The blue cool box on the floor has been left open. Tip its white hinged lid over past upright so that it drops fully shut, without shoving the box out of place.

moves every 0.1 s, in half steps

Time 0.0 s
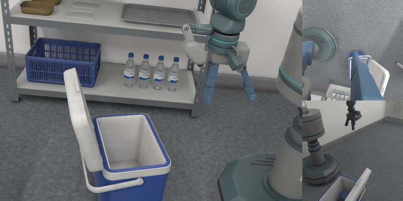C531 R549612440501600501400501500090e593468470

R502498501
R502502501
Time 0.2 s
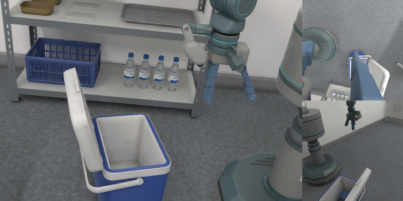C531 R549612440501600501400501500090e593468470

R502512501e498518499
R501528503e499534502
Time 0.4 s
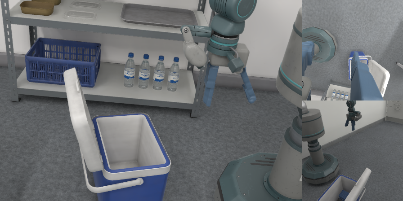C531 R549614440501600501400501500090e592469469

R501544503e498550499
R501554503e494556498
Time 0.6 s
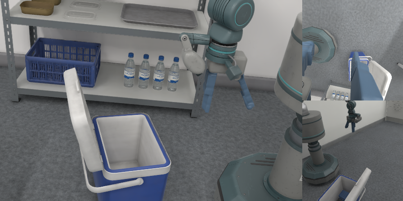C531 R549619440501600501400501500090e592474469

R502552501e495554496
R502546501e496550499
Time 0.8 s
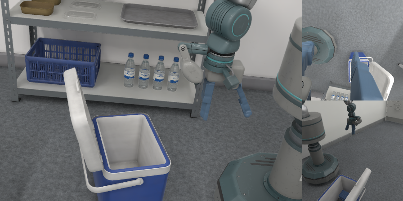C531 R549625440501600501400501500090e592480469

R502540501e500546500
R501542503e500546500
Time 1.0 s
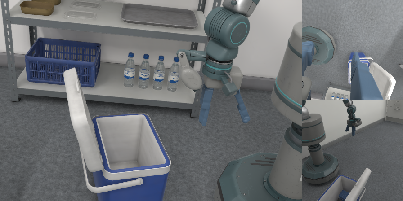C531 R549630440501600501400501500090e592484469

R501542503e500546500
R500542500e498548499
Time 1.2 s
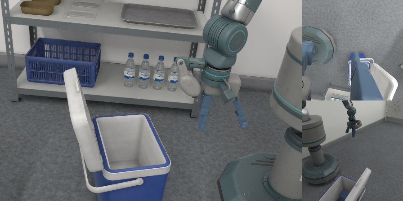C531 R549634440501600501400501500090e592489469

R502540501e500546500
R502532501e503540503
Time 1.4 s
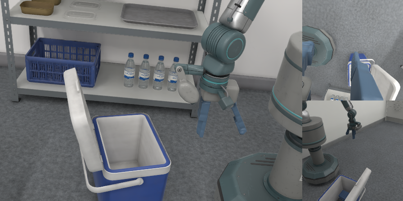C531 R549637440501600501400501500090e592493469

R501518503e503526503
hold
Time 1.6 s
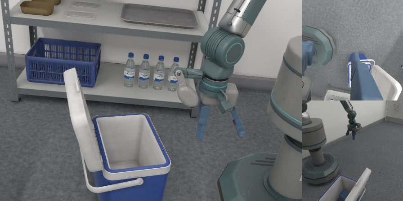C531 R549640440501600501400501500090e593496470

hold
R502498501
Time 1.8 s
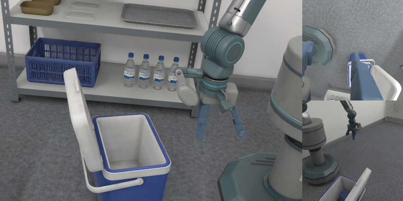C531 R549640440501600501400501500090e593496470

hold
hold
R489500507497506503460
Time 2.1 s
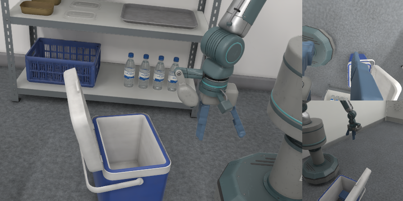C531 R549640440501600501400501500090e593496470

R475500517496514507460
R454502531492522510460
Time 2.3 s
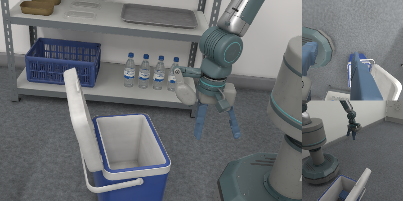C531 R547640441499600499400499504074e592496471

R438504540492526512460
R423504548491530514460
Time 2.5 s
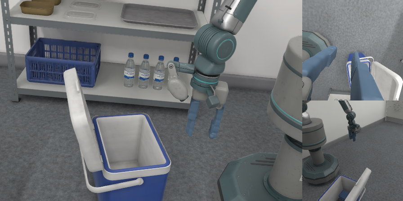C531 R541641445495600497401495513034e589497474

R414504553490532516466
R411502558490532516500
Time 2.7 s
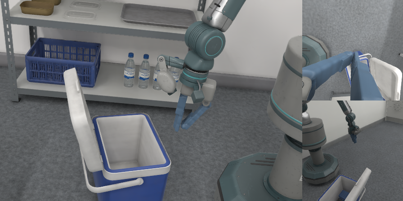C531 R532641450490599494403491524000e586498478

R413504559490532516500
R411500558492530516500
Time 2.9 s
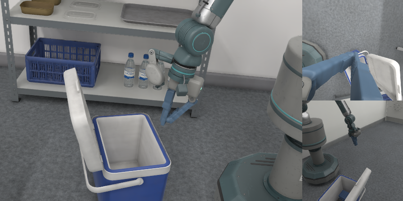C531 R525642454486599493406489532000e583500482

R413500559492530516500
R413500559490530516500
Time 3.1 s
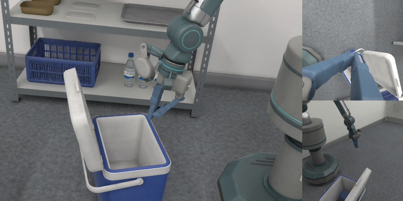C531 R514642461478597492412484545000e580502486

R413502559490532516500
R412500561490530516500
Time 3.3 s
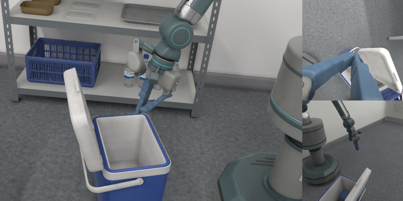C531 R505643467472596491418482555000e577504490

R413502559490530516500
R413500559490530518500
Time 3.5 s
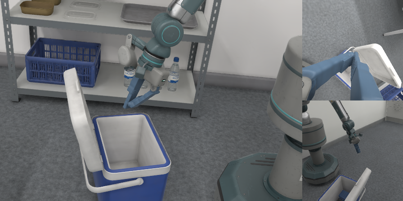C531 R496643473467594491425480564000e575507494

R413502557490530518500
R411502558488530517500
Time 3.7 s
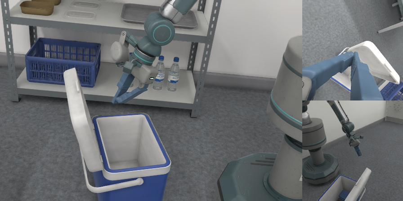C531 R489644477462592491432479570000e572511497

R409506556489530515500
R409508556489530515500
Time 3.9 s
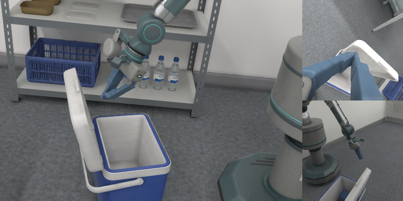C531 R478645484455589492443479579000e569516500

R411508552488528517500
R411512550485528518500
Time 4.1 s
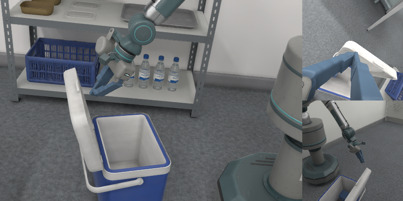C531 R469646489450587493452479585000e567521503

R410514548485528518500
R415518539485526518500
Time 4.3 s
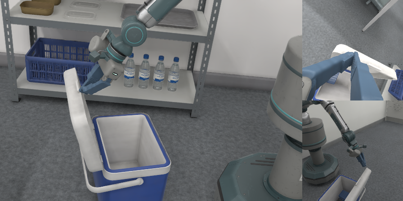C531 R460648494445583494462482591000e565528506

R424518531486524516500
R442516521487520514500
